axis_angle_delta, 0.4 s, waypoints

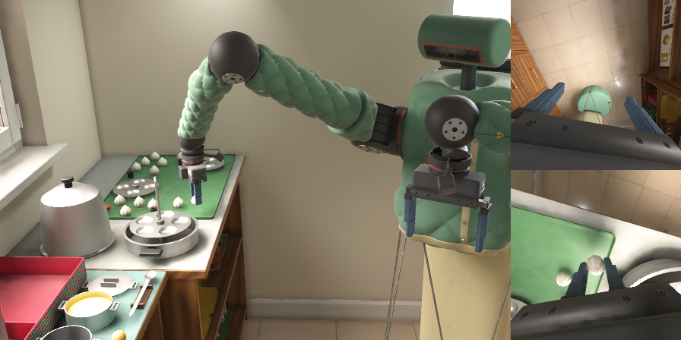R 294 -748 62, 0 0 -100, 58 82 0, 30. L 686 132 323, 0 0 -100, 0 -100 0, 110. Base. Camera 1647 388 830, -77 -52 -36, -54 84 -5

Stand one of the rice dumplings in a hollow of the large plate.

right position: 1.8 0.1 15.8; gripper: 2.9
left position: 0.0 0.1 0.0
base: 0.0 0.0 0.0
